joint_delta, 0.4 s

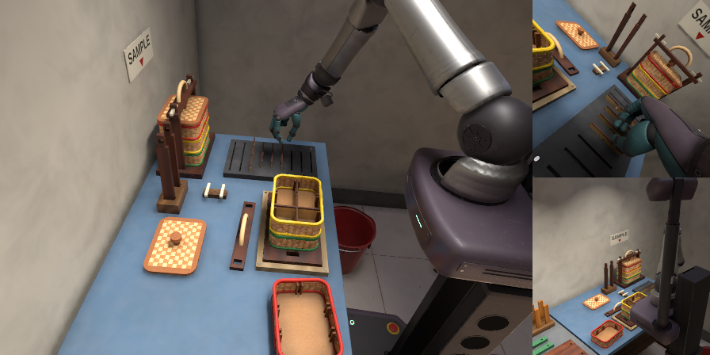R joints 53 61 -10 82 -113 -49 54, 419 -400 110, -1 1 -100, 96 28 -1, 12, tips 15 33 124, 23 60 125, 6 60 125, -10 40 66, -21 39 59. Torso joints 814. Base. Camera 398 548 717, 6 -77 -63, -99 -13 6

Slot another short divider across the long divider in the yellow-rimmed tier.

R529577527455579586509499t500501500i500500500r500500500l500500500
